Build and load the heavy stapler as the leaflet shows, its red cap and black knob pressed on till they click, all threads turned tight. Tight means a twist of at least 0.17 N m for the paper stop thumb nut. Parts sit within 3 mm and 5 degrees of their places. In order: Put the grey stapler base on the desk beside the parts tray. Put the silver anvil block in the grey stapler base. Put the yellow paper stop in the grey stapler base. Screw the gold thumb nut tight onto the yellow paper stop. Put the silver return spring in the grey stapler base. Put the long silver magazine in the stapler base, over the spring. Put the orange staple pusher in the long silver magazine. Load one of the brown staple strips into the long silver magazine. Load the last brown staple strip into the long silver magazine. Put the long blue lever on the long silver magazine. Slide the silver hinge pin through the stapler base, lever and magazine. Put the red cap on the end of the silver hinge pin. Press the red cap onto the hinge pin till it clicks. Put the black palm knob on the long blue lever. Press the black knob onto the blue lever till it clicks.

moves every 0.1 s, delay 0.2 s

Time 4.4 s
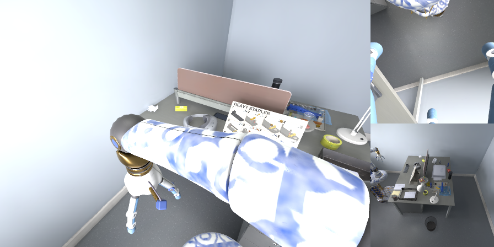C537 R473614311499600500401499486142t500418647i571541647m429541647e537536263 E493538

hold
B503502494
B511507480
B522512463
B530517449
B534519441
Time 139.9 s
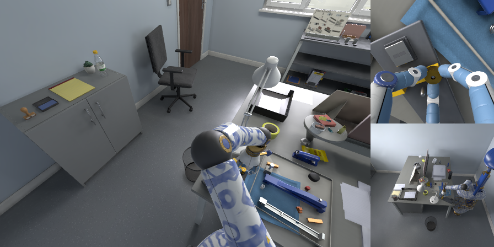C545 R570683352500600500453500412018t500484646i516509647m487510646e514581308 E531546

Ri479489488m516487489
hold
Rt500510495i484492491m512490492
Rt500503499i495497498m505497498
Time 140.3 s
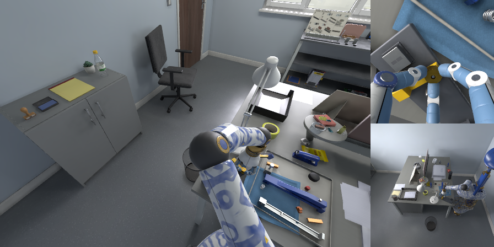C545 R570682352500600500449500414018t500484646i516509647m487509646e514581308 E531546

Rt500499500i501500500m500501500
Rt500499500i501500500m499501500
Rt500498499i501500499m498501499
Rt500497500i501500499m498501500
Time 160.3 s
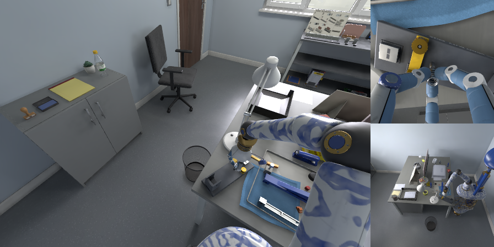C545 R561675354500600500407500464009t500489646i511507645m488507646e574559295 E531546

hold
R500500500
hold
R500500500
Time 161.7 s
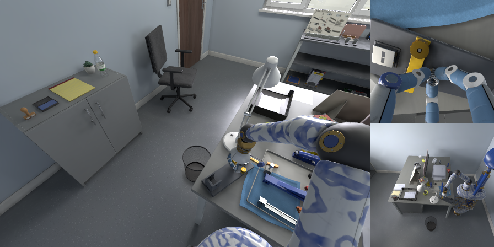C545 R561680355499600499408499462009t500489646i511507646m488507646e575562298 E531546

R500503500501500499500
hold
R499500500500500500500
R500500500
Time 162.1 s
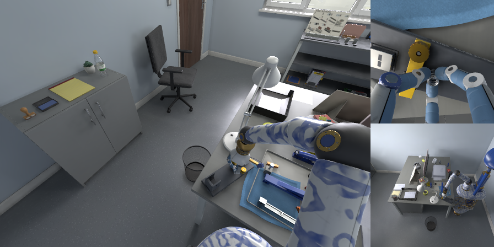C545 R561683355500600500408500462009t500489646i511507646m488507646e575563298 E531546

Rt499510494i486494492m516491490
Rt500503498i495498498m506497497
Rt500499500i501500500m499500500
Rt500499500i501501500m499500500
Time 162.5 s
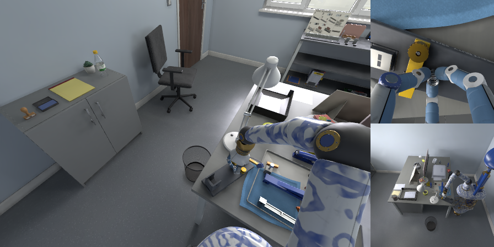C545 R561683355500600500408500462009t500489646i511507646m488507646e575563299 E531546

Rt500498500i501501500m499501500
Rt500498500i502501500m498501500
Rt500497500i502502500
hold
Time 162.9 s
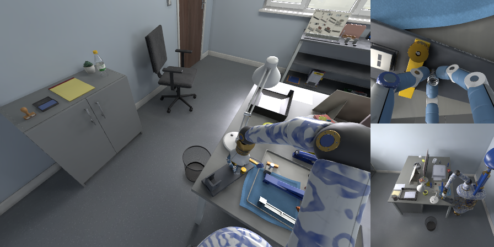C545 R561683355500600500408500462014t500487646i513508646m486508646e575563299 E531546

Ri500501500
Rt500497501m501500500
R500499500i499499500
R500494500t500497501
R500488500t500497501
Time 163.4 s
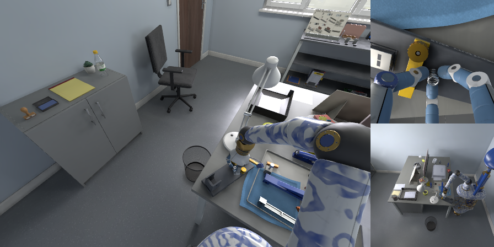C545 R561683355500600500408500462017t500486645i514510646m485509646e575563299 E531546

R500481500i501500500m499500500
R500477500
R501474500i502500500
R500473500t500499500
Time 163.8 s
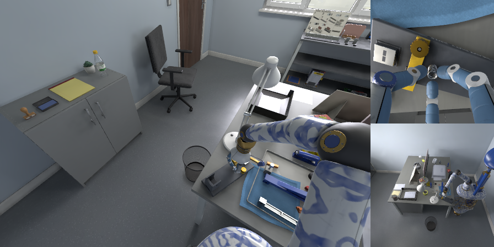C545 R560678355500600500408500462018t500483646i514509646m486509646e575560296 E531546

R500482500
hold
hold
hold
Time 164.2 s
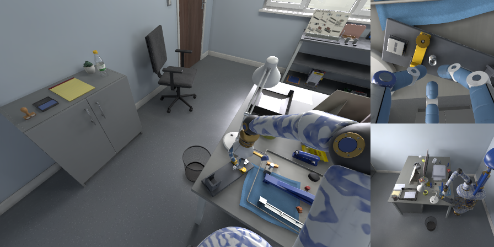C545 R561667355500600500408500462020t500482646i515509646m485509646e574556291 E531546

R506492493500503500500t500497500i503502500m497502500
R513485485500508500500t500491500i508505500m492505500
R517485480500518500500t500486500i512507500m488507500
R518491478500527500500t500489500
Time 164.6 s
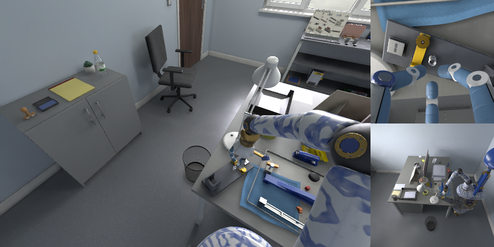C545 R562666353500600500407500463021t500481646i516509646m484509646e574555290 E531546

R518496478500532500500
R518497479500533500500
R517498480499533500500
R516499481499533500500
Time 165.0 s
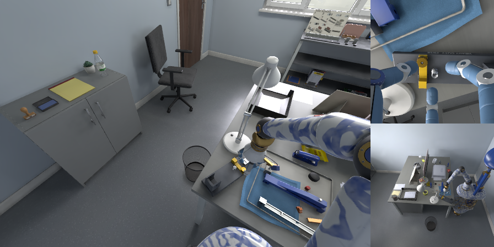C545 R569662345500600501400500499046t500468646i527515646m473515646e573548281 E531546

R516500481500533499500
R516500480500533499500
R516500481500533500500
R516499481500533500500
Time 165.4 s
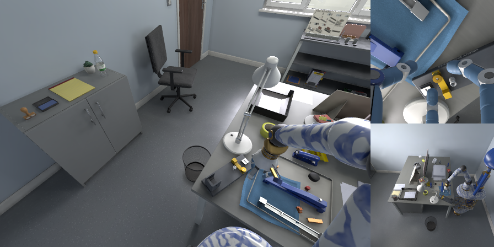C545 R577662336500600500412500547048t500468646i528516646m472516646e571545276 E531546

R516499481499532500500
R516500481499532500500
R516500481500533499500
R516499481500533499500
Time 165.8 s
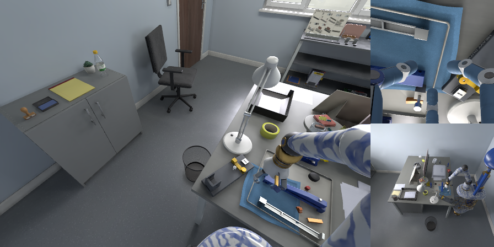C545 R584662328500600500445500584048t500468646i528516646m472516646e569542272 E531546

R516500481500533500500
R516501481500533500500
R516501480500532500500
R517501479499532500500
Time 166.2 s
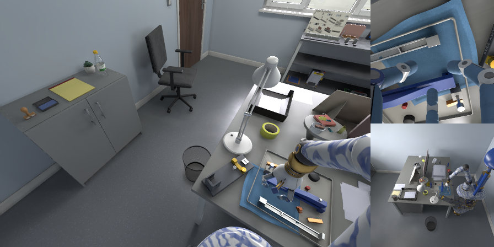C545 R592662320500600500492500600048t500468646i528516646m472516646e568541268 E531546

R518503479499532500500
R518505479500530499500
R515510481500519499500
R512512485500508500500
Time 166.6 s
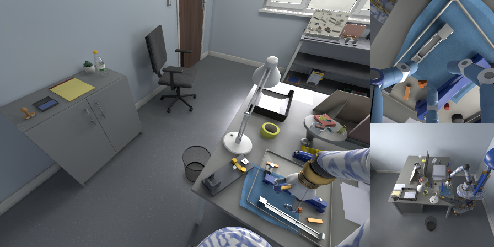C545 R600663310500600500546500589048t500468646i528516646m472516646e569540265 E531546

R507509492
R502503497
hold
hold
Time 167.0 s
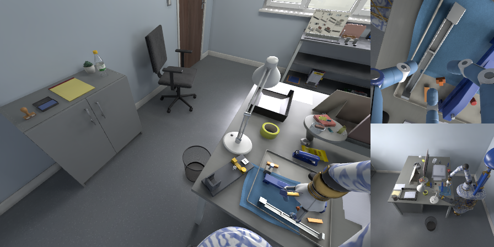C545 R605667305500600500557500582048t500468646i528516646m472516646e571541266 E531546

R501510500
R501521500
R502527500
R502527500
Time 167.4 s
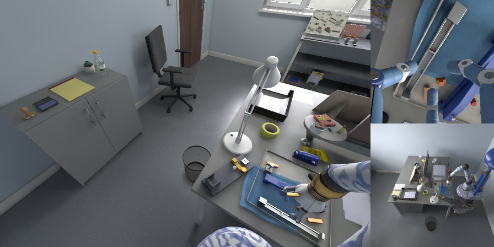C545 R605669305500600500556500583048t500468646i528516646m472516646e572542267 E531546

R501525500500500499500
R501521500
R500516500
R501511500500500500500
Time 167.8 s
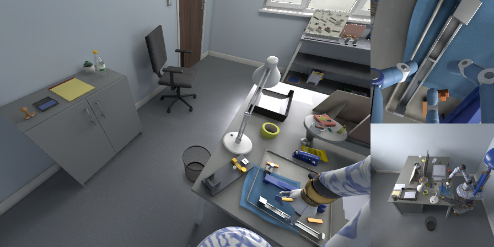C545 R605680305500600500556500583048t500468646i528516646m472516646e579547275 E531546

R501506501
R502503502
R502502503
R502501503
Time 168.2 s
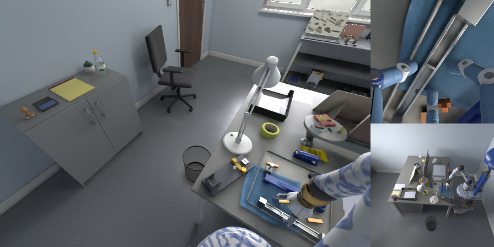C545 R606686305500600500556500583048t500468646i528516646m472516646e582550278 E531546

R503500504
R503500504
R503500504
R503500504t500501500
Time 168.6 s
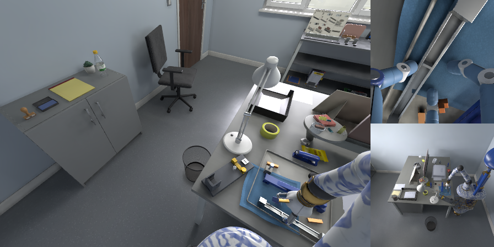C545 R607686307500600500556500583048t500467646i528516646m472516646e582551279 E531546

R503500504
R502500504
R500498500t500502500
R497497495
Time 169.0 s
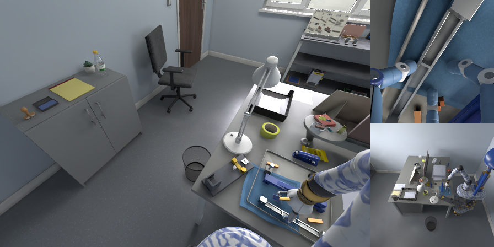C545 R608686308500600500556500583049t500466647i528516646m472516646e583552280 E531546

R497497495
hold
Rt500499500
hold
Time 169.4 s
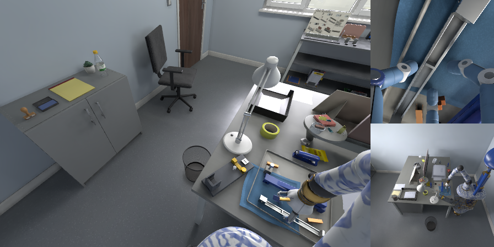C545 R607685308500600500556500583048t500468647i528516646m472516646e582551279 E531546

hold
R499499499
R498499498
R498503498
R499507500
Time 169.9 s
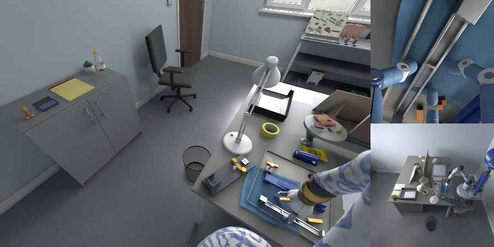C545 R607685307500600500556500583048t500467647i528516646m472516646e582551279 E531546

R501506502
R502503503
R502502503
R503502503
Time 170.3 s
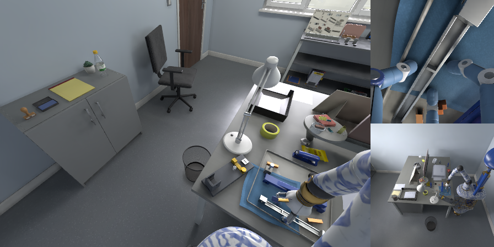C545 R607687308500600500556500583048t500467647i528516646m472516646e583552280 E531546

R503501503
R502500503
R502500503
R502499502
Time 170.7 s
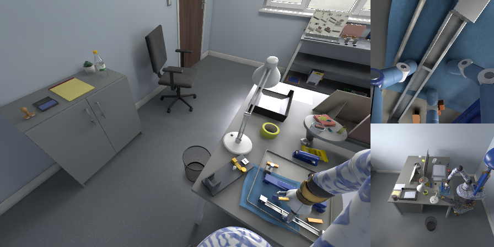C545 R608688309500600500556500583048t500467647i528516646m473516646e584553281 E531546

R499498498t500502500
R496497495
R497497496
hold
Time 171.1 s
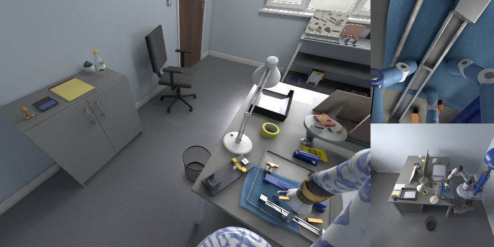C545 R608687308500600500556500583048t500468647i528516646m473516646e583552280 E531546

hold
Rt500499500
hold
R499497499
R499496498
R499501499
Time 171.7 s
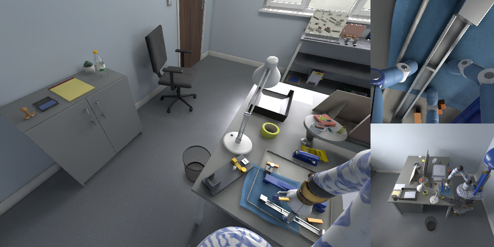C545 R607687308500600500556500583048t500468647i528516646m473516646e583552280 E531546

R500507500
R501506501
R502503502
R502501503
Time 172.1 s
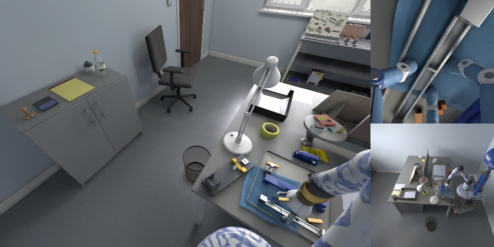C545 R607688308500600500556500583048t500467647i528516646m473516646e583552280 E531546

R503502504i501501501
R503502504t500501500
R503502503m499501501
R502502503
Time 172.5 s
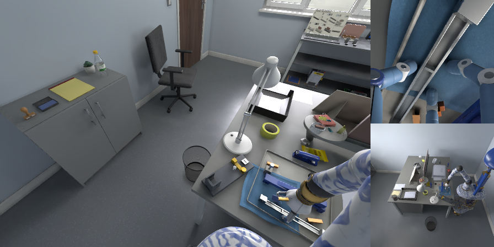C545 R608688309500600500556500583048t500467647i527515646m473515646e584553281 E531546

R502501503i501503502
R499500499m498502501
R497499496t500502499i502503501
R497499496i502503501m499501500
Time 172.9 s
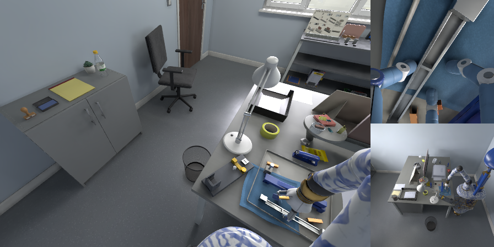C545 R609688310500600500556500583048t500467647i527515646m473515646e584553281 E531546

hold
Rt500499500m501500499
Ri501500500
hold
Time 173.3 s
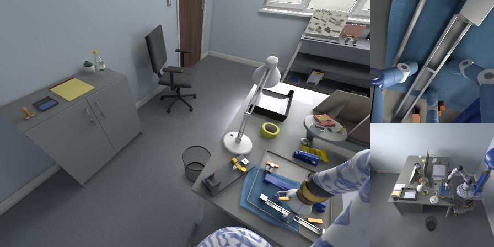C545 R608688309500600500556500583050t500468646i529518647m472516646e583552281 E531546

R500501499
R499503498i500499499
hold
Ri499497500
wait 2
Rt500504500i497497500m503498500
